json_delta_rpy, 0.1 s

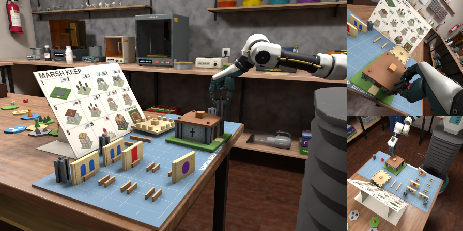R 443 -400 151, 3 -1 -100, 100 -4 3, 18, tips 14 30 124, 24 63 125, 7 63 125, -11 43 56, -22 42 51. Base. Camera 184 507 357, 43 -86 -27, -90 -44 0

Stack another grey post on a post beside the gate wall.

{"arm": {"grip": 0.03, "thumb": {"thumb_x": 0.9, "thumb_y": 0.5, "thumb_z": -0.2}}}
